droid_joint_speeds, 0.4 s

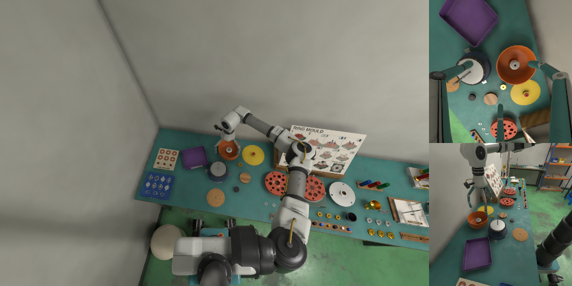R joints 78 29 -89 76 -100 82 -70, 584 -84 189, 1 0 -100, 46 -89 0, 145, tips 0 -79 200, 68 40 200, -69 40 200. Torso joints 487. Base. Camera 44 -7 1225, 48 0 -88, -1 -100 0

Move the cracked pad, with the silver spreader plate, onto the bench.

[0.14, 0.03, -0.01, 0.60, 0.07, 0.15, 0.55, 0.23, 0.000, 0.007, 0.001, -0.007, -0.002, 0.000, 0.007, -0.005, 0.000, 0.004, 0.000, 0.000, 0.000]
